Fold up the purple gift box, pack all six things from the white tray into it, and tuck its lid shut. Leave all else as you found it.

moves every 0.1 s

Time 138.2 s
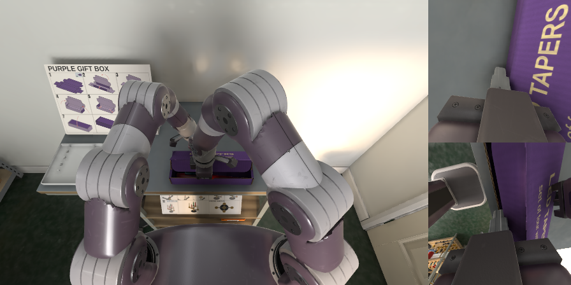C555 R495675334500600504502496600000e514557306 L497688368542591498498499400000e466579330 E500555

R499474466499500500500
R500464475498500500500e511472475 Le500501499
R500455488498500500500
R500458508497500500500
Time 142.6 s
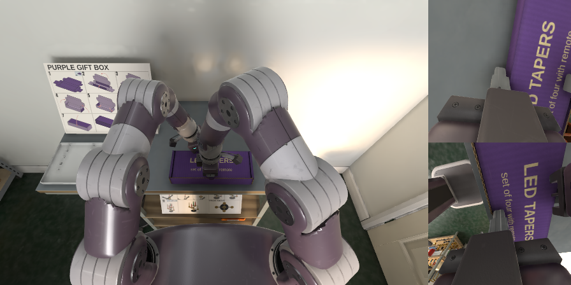C555 R499679339500600500501500600000e516559312 L497687368542591499498500400000e466578331 E500555

hold
R506485500500500500510 L487481505500500505500
R513469501500500500522 L472464510500500510517
R527469503 L461460506501500512500
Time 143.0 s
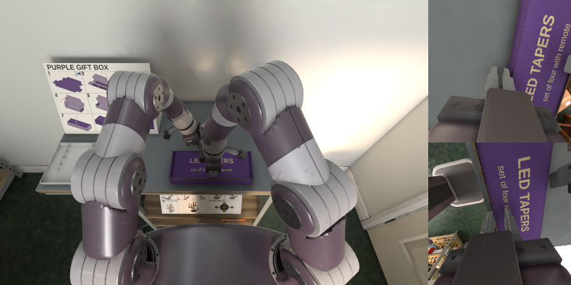C555 R503671339500600500501500600022e520555308 L489678370534594499498500400017e464571328 E500555

R540481505500500500518 L456468498500500512532
R547489506 L451475493500499512500
R550491507500500499518 L448479490500499513525
R549491507 L447481487500500513500
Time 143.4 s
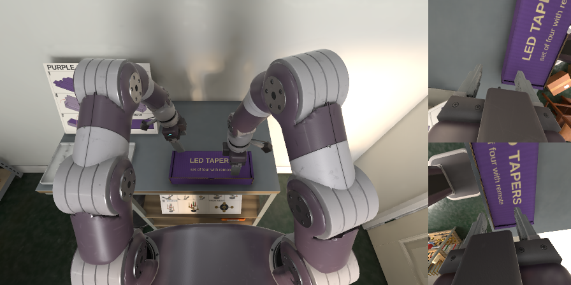C555 R523666342499600500501500600058e532549308 L468668367517598500499500400069e457561322 E500555

R549490507500500499518 L447481486500500513525
R549490506 L447481485500500513500
R550491507500500499518 L451483487499500512500
R549491507 L469489491499500508500
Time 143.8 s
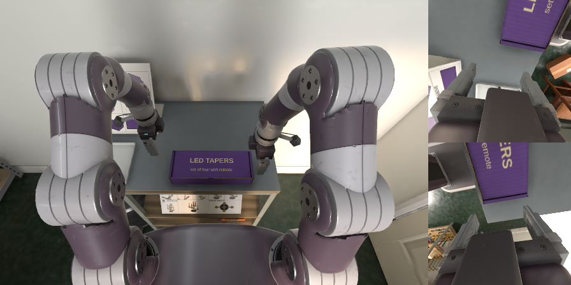C555 R543663345499600499501501600094e544547308 L447661362502600500499500400094e450554316 E500555

R546491506
R530494503
hold
hold
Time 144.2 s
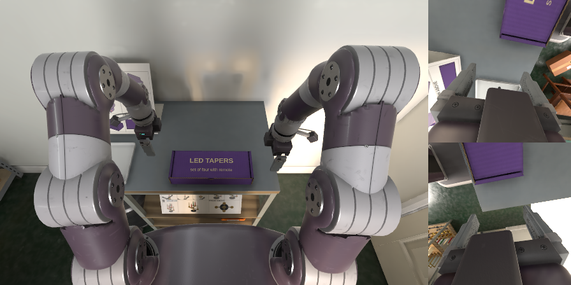C555 R553661346499600499501501600094e551546307 L446661362500600500499500400094e450553315 E500555

hold
hold
hold
hold
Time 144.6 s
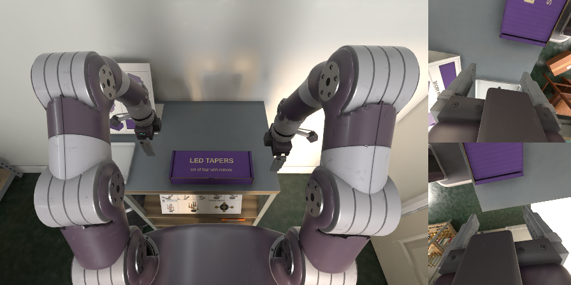C555 R553661346500600499501501600094e551546307 L446661362500600500499500400094e450553315 E500555

hold
hold
hold
hold
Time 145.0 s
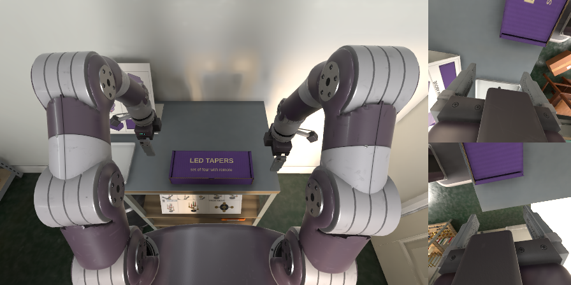C555 R553661346500600499501501600094e551546307 L446661362500600500499500400094e450553315 E500555

hold
hold
hold
hold
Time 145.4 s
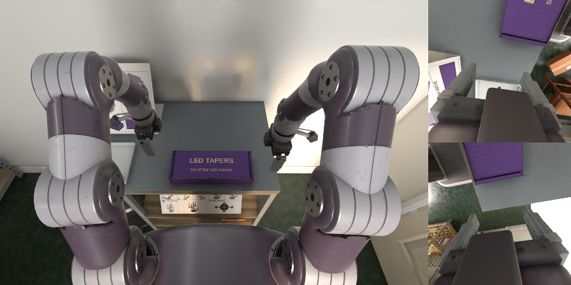C555 R553661346500600499501501600094e551546307 L446661362500600500499500400094e450553315 E500555

done
